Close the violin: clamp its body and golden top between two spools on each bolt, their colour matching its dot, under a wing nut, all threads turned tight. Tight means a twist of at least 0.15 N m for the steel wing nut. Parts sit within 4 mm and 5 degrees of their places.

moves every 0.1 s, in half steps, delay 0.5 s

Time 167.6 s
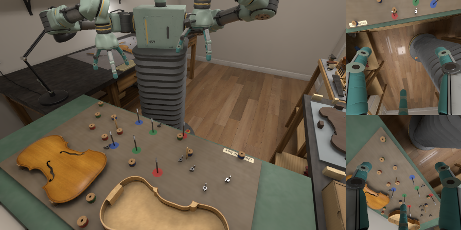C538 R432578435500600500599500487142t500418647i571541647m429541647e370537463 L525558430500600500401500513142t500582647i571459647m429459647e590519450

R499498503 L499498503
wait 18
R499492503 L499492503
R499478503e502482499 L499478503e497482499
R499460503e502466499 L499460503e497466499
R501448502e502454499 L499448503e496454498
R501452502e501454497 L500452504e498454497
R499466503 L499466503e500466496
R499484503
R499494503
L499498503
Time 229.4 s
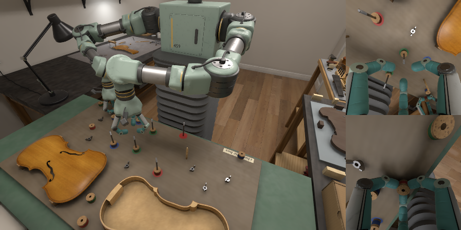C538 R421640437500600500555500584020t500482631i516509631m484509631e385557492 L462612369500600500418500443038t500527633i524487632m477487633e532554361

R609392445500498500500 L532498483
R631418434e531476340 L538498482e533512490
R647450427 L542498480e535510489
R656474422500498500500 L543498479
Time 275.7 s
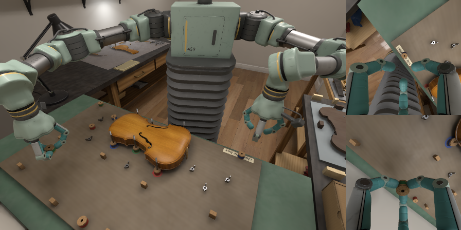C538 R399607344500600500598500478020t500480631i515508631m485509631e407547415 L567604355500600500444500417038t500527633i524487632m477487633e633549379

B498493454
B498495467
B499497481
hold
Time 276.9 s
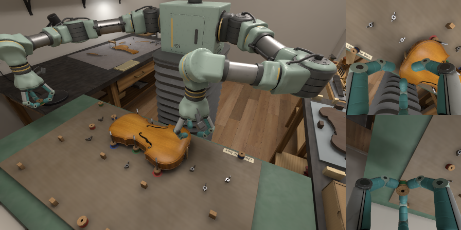C538 R355607407500600500583500444020t500480631i515508631m485509631e388547470 L515604356500600500418500443038t500527633i524487632m477487633e585549354

R513496499500496500500 L505498501t500501500i501499500m499499500
R526496494500492500500 L511498503
R554496485500480500500 L520498502
R583496475500470500500 L530498503
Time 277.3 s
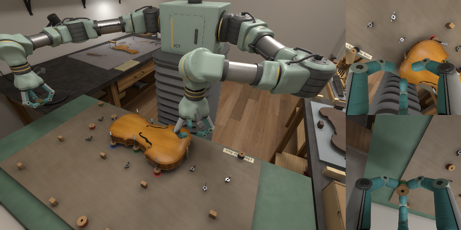C538 R355607407500600500583500444020t500480631i514508631m484508631e388547470 L515604356500600500418500443038t500527633i524487632m477487633e585549354

R613496463500456500500 L544498504
R638496454500444500500 L557498506
R655498448500434500500 L571498507500498500500
R665498445500428500500 L583498507
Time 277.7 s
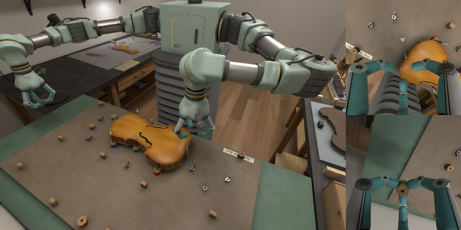C538 R357607406500600500584500446020t500480631i514508631m484508631e388547470 L516604356500600500418500443040t500528632i524486633m476486633e586549354

R669498444500426500500 L591498509
R669496444500426500500 L597498510500498500500
R669496444499424498500 L599498511
R669496444499424498500 L601500510500496500500
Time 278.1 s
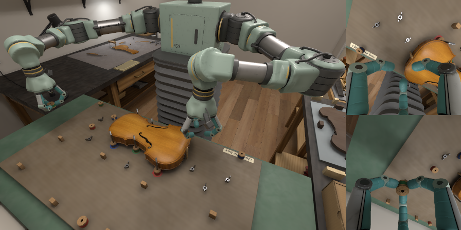C538 R373607400500600500594500467020t500480631i514508631m484508631e388547470 L522604356500600500418500443040t500528632i524486633m476486633e591549355

R669498444499424498500 L601506510
R669498444500424500500 L598518509
R669498444500424500500 L594542510500498500500
R667498445500426500500 L587564509
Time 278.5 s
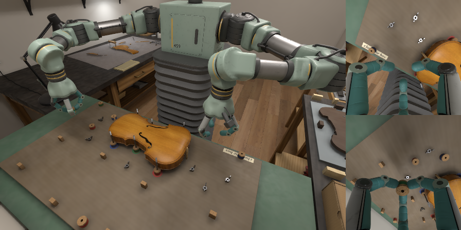C538 R399607391499600500600501507020t500480631i514508631m484508632e390548463 L536604357500600500418500442040t500528632i524486633m476486633e604548359

R661504449500430500500i492496495m509497495 L577586508500498500500
R648510452500438500500 L565596508
R623516460499450498500 L551590507
R596518469499462498500 L536576506
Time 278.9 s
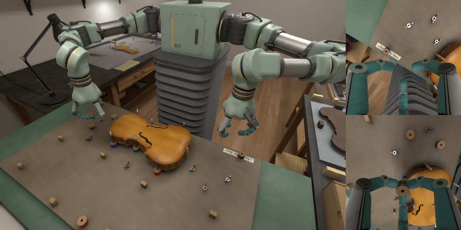C538 R426607381500600500589501547020t500480631i514508631m484508632e397547449 L552605358500600500419500441040t500528632i525486633m476486633e620547367

R563516481499474498500 L522552506
R538512489499484498500 L512532505
R519506496
L502504503
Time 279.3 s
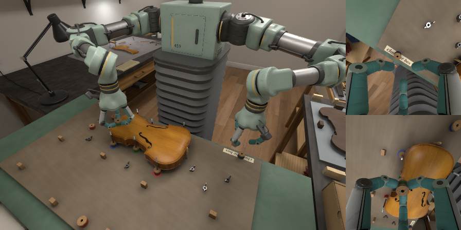C538 R451608373499600500565500576020t500480631i515508631m484509631e410546433 L564619359500600500420500440040t500528633i525486633m476486633e631549376

R504500502500498500500
hold
hold
hold
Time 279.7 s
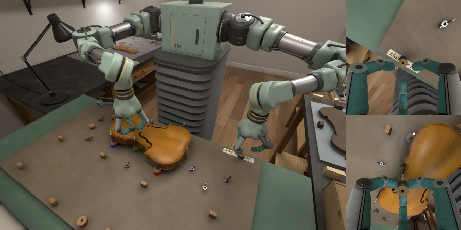C538 R461611369500600500554500584020t500480631i515508631m484509631e418548425 L568628359500600500420500440040t500528633i525486633m476486633e633551379

hold
hold
hold
R496496505 L497496502
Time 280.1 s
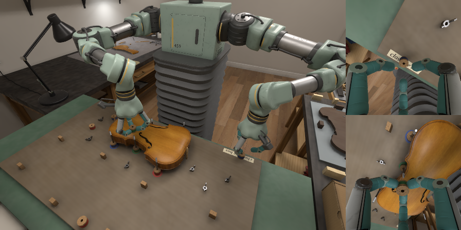C538 R462612369500600500553500585020t500480631i515508631m484509631e419548425 L568628359500600500420500440040t500528633i524486633m476486633e634552379

hold
hold
R499498505
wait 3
R498502504 L499508503
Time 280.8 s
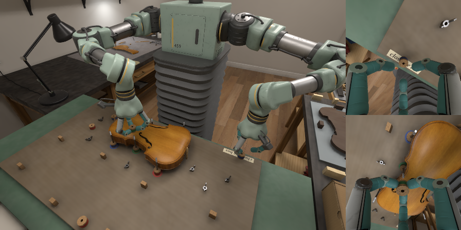C538 R462612369500600500553500585020t500480631i515508631m484509631e419548425 L568628359500600500420500440040t500528633i525486633m476486633e633552379

R498508504t500506497i489495493m511495493 L499520503
R496520505i488495493m512494492 L500542504
R496532505 L500556504
R498536504 L500556504
R498532504i488495492 L499546503
R499524503t500507497 L499528503
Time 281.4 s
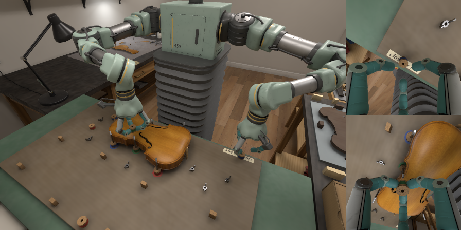C538 R461612369500600500553500585020t500480631i515508631m484509631e418548425 L567629359500600500420500440040t500528633i525486633m476486633e633552379

R499514503
R499506503
hold
hold
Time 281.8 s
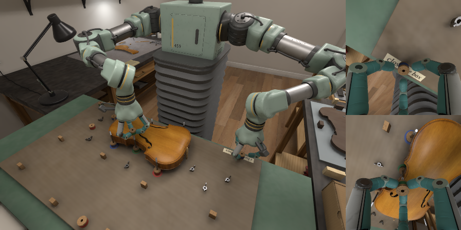C538 R461617369500600500553500585020t500480631i514508631m484509631e418551425 L568637359500600500420500440040t500528633i525486633m476486633e632555378

hold
R499504503 Lt500495500i497502500m504502500
R499510503t500505497i489495493m511495493 Lt500488500i490506500m511506500
R499520503i490496494m510495494 Li490506500
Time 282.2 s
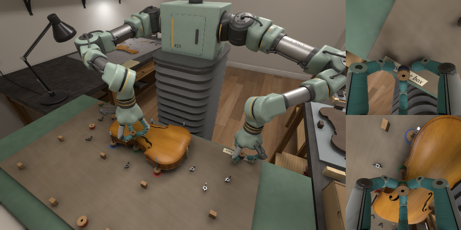C538 R461619369500600500553500585020t500480632i514508631m484509631e419553425 L568640359500600500420500440040t500528633i524486633m476486633e631556378

R499528503t500505498 Lt500500499i499501499m502501499
R499528503t500504498i491496494m510496494 Lt500500498i496502497m504502497
R499522503t500503499i493497496m507497496 Lt500497497i494504495m506504495
R499512503498496501500t500501500i497499499m503499499e506516499 Lt500494497i491505495m508505494
R499504503500492500500t500499500i501500500m499500500 Lt500494498m507504496
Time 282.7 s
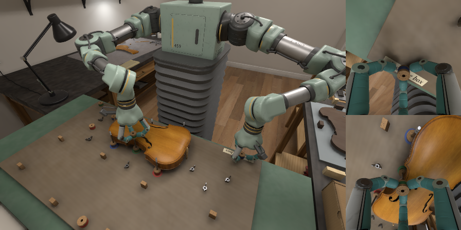C538 R461621369500600500553500585020t500480632i514508631m484509631e419554425 L568640359500600500420500440028t500521633i520488633m481489633e631556378

R500500504500496500500t500498500i502501500m498501500 Lm507504496
R499496503500504500500t500500499i500500499m500500499 L499494503
R499486503t500499499i500501499m500500499 L499482503
R499470505t500494500i506504500m495503500 L499464503
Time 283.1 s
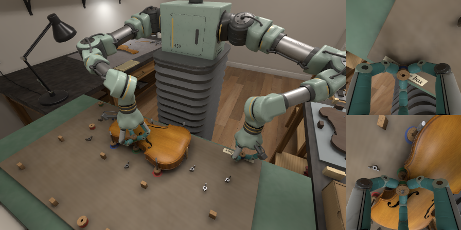C538 R461625369500600500553500585020t500480632i514508632m484509632e419556426 L568640359500600500420500440021t500519631i516491631m485491631e631556378

R494444510t500491502i510506501m492505501 L499430503
R487426522t500494501i509505501 L499400503
R474426539i505503501m496503501 L499378503
R458438559i501501500m499501500 L500374504
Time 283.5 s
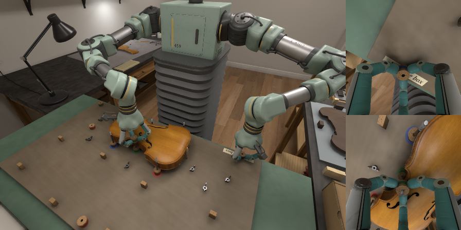C538 R461625369500600500552500586024t500479632i516509632m483509632e420558426 L568640359500600500420500440020t500518631i516491631m485491631e631556378

R440460584500502500500t500501500 L499392505
R426478604 L499418505
R415492620 L499450503
R410498627500502500500 L499474503
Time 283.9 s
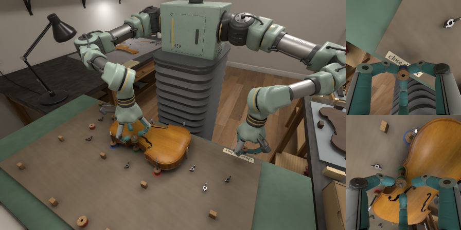C538 R460618370500600500553500585040t500471633i524514632m476514632e418554426 L568629359500600500420500440020t500518631i516491631m485491631e633553378

R406508632
R406522632502504499500
R412546626
R420566617
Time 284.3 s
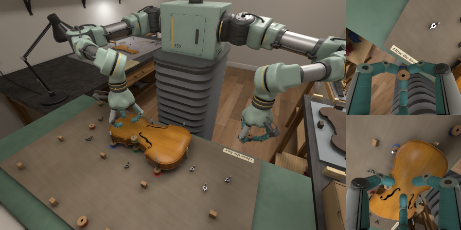C538 R451611383499600500553501585040t500472633i525515632m476514632e408549435 L568613360500600500420499440020t500518631i516491631m485491631e635548380

R434574597
R447568575 Lt500495497m508503496
R465550551
R479534531
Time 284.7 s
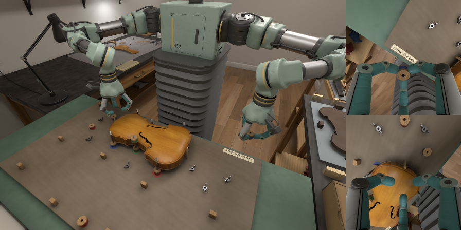C538 R436613403500600499554501584040t500472633i525515632m476514632e394549455 L568611360500600500420500440020t500518631i516491631m485491631e635547380

hold
R495508508
R499502505
hold
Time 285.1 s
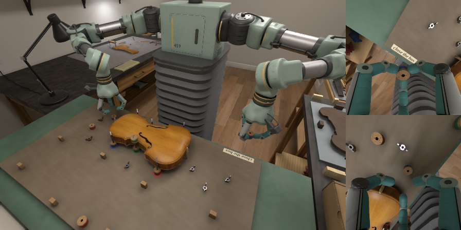C538 R426624418500600500555500584040t500472633i525515632m476514632e387554474 L567611360500600500420500440020t500518631i516491631m485491631e635547380

hold
hold
hold
hold
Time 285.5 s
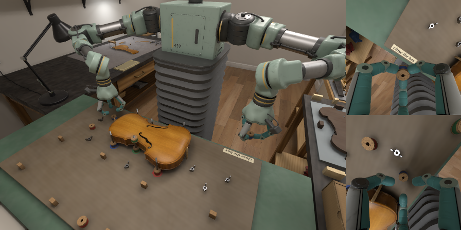C538 R424628420500600500555500584040t500472633i525515632m476514632e387556478 L568612360500600500420500440020t500518631i516491631m485491632e635547380

L501498502
R503498501
hold
L501498502
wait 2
R499508503
R499520503
R498542501
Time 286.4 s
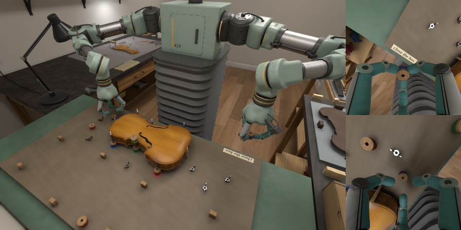C538 R424628420500600500555500584040t500472633i525515632m476514632e387556478 L568612359500600500420500440020t500518631i516491631m485491632e635547380

R500556500
R500558500
R501546502t500504500i497498500m503498500
R501528502t500512500i490494500m510494500
Rm510494500
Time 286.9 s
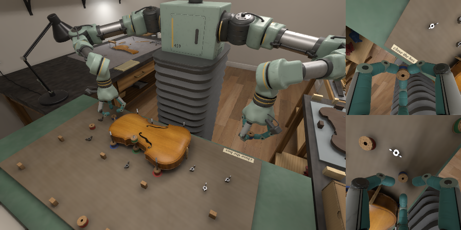C538 R424630421500600500555500584040t500472633i525515632m476514632e387556478 L568612359500600500420500440020t500518631i516491631m485491632e635547380

Rt500499499i499499499m501500499
R499500503t500500498i497498498m503498498
Rt500503497i494497496m506497496
R499496503t500507497i491495495m509495495
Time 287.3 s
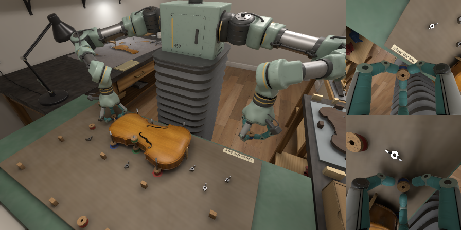C538 R424639420500600500555500584037t500474633i523514632m477513632e388561478 L568612359500600500420500440020t500518631i516491631m485491632e635547380

R499484503
R501464502t500505498i493496496m507496496
R501432495
R505400485
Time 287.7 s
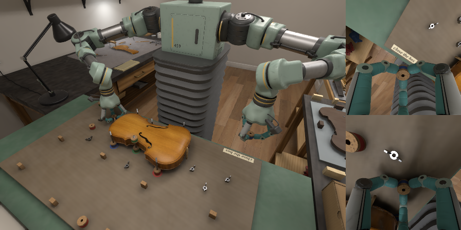C538 R424640420500600500555500584025t500479632i518510632m483510632e388562478 L568612359500600500420500440020t500518631i516491631m485491632e635547380

R511378463t500505497
R518374440500498500500
R525392413
R531418391500496500500 Li492503496
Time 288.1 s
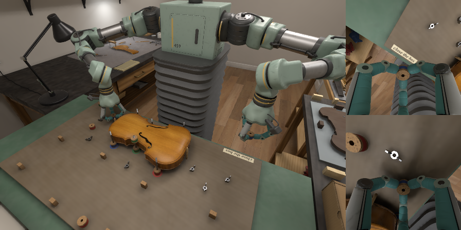C538 R424637420500600500555500584020t500482631i516509631m485509631e388561478 L568612359500600500420500440020t500518631i516491631m485491632e635547380

R535450375
R538474364500496500500
R538488368500496500500
R535494377
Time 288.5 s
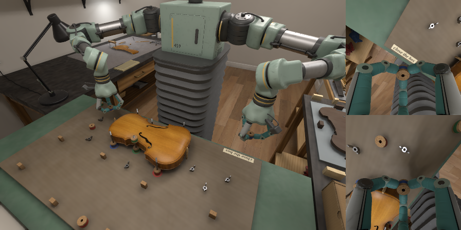C538 R426620414500600500555500584020t500482631i516509631m485509631e387553474 L568612360500600500420500440020t500518631i516491631m485491632e635547380

R528496402
R521498425497498499500
R512498453
R507498473
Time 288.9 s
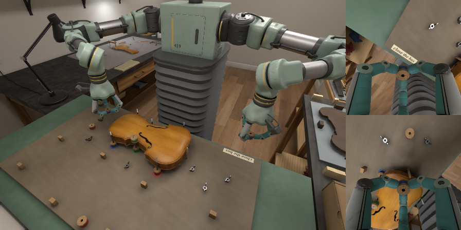C538 R431612394500600501553500585020t500482631i516509631m485509631e393548456 L568612359500600500420500440020t500518631i516490631m485491632e635547380

hold
hold
R500498500
hold
